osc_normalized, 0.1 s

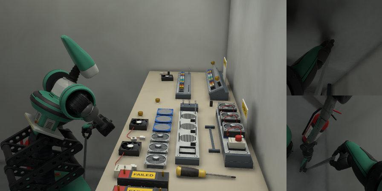R 348 297 417, -6 25 -97, -56 79 24, 4, tips 16 33 124, 16 60 125, 7 45 63, -10 43 56, -22 42 51. L 337 380 99, 86 39 -32, 24 25 94, 27, tips 55 -104 74, 27 -143 97, 4 -148 108, -17 -145 98, -40 -123 85. Base. Camera -389 -2006 1509, 44 84 -31, 88 -47 -1

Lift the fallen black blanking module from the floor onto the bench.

[-0.015, -0.006, -0.002, -0.003, -0.007, 0.022, 1.00, 0.000, 0.000, 0.000, 0.000, 0.000, 0.000, 0.000, 0.000, 0.000, 0.000, 0.000, 0.000, 0.000, 0.000, 0.000, 0.000, 0.000, 0.000, 0.000, 0.000, 0.000, 0.42, 0.000, 0.000, 0.000, 0.000, 0.000, 0.000, 0.000, 0.000, 0.000, 0.000, 0.000, 0.000, 0.000, 0.000, 0.000, 0.000, 0.000, 0.000]
